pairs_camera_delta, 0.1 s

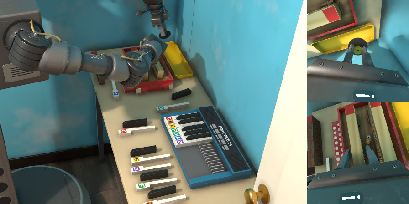R -57 -168 2053, -20 20 96, 96 -14 23, 46. L 50 -341 2166, 26 67 70, 20 -75 63, 25. Base. Camera 1223, 4 -78 -62

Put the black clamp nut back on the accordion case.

R: position x=+1 y=-5 z=-6 rotation rx=+0.1 ry=+0.1 rz=+0.0 | L: position x=+0 y=+0 z=+0 grip=-25 | base forward=+0 left=+0 turn_left=+0.0
